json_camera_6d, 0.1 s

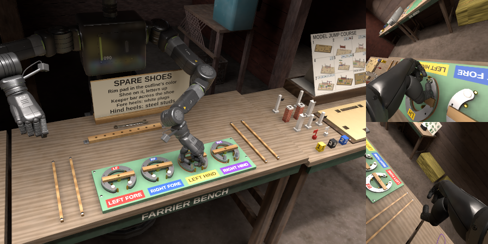R -445 38 947, -7 80 59, 70 46 -55, 10, tips 17 29 106, 17 65 108, 7 43 74, -10 40 66, -22 39 59. L 35 176 1250, -7 81 58, -92 -28 27, 9, tips 18 -30 106, 18 -65 108, 6 -43 74, -10 -41 66, -21 -39 59. Base. Camera 920, 7 -81 -59
{"right": {"position": [-0.445, 0.038, 0.947], "rotation": [0.715, -0.373, 0.591, 0.695, 0.463, -0.549], "gripper": 0.010, "thumb": [0.017, 0.029, 0.106], "index": [0.017, 0.065, 0.108], "middle": [0.007, 0.043, 0.074], "ring": [-0.010, 0.040, 0.066], "little": [-0.022, 0.039, 0.059]}, "left": {"position": [0.035, 0.176, 1.250], "rotation": [-0.382, 0.513, -0.768, -0.921, -0.278, 0.272], "gripper": 0.009, "thumb": [0.018, -0.030, 0.106], "index": [0.018, -0.065, 0.108], "middle": [0.006, -0.043, 0.074], "ring": [-0.010, -0.041, 0.066], "little": [-0.021, -0.039, 0.059]}, "base": [0.000, 0.000, 0.000]}

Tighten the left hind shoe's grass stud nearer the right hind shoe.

{"right": {"position": [-0.445, 0.038, 0.947], "rotation": [0.715, -0.373, 0.591, 0.695, 0.463, -0.549], "gripper": 0.010, "thumb": [0.017, 0.029, 0.106], "index": [0.017, 0.065, 0.108], "middle": [0.007, 0.043, 0.074], "ring": [-0.010, 0.041, 0.066], "little": [-0.021, 0.039, 0.059]}, "left": {"position": [0.036, 0.165, 1.242], "rotation": [-0.382, 0.514, -0.768, -0.921, -0.279, 0.272], "gripper": 0.009, "thumb": [0.018, -0.030, 0.106], "index": [0.017, -0.064, 0.108], "middle": [0.006, -0.043, 0.074], "ring": [-0.010, -0.041, 0.065], "little": [-0.021, -0.039, 0.059]}, "base": [0.000, 0.000, 0.000]}
